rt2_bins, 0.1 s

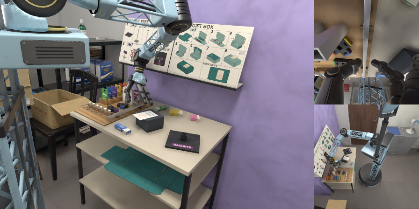R 475 464 83, -28 -22 -94, 51 -86 5, 26, tips 0 -25 176, 30 125 157, 0 24 178, -30 125 157. Base. Camera 111 -693 552, 39 84 -37, 92 -39 7

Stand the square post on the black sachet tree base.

0 126 129 122 129 128 128 212 128 128 128 128 128 128 128 128 128 128 128 128 128 128 128
